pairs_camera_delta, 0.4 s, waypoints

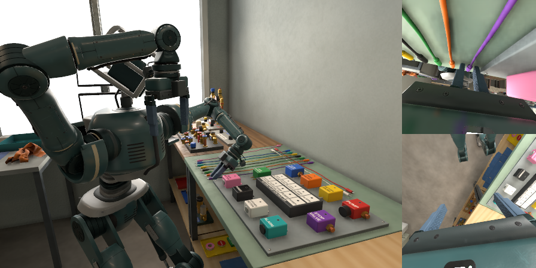R -79 -22 651, 3 96 27, 55 -24 80, 110. L 60 194 1166, -66 75 1, 28 25 -93, 20. Base. Camera 519, -3 -96 -27

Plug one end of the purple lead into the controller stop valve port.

R: position x=+0 y=+0 z=+0 | L: position x=+0 y=+2 z=+1 rotation rx=-0.1 ry=+0.2 rz=-0.6 grip=-20 | base forward=+0 left=+0 turn_left=+0.0
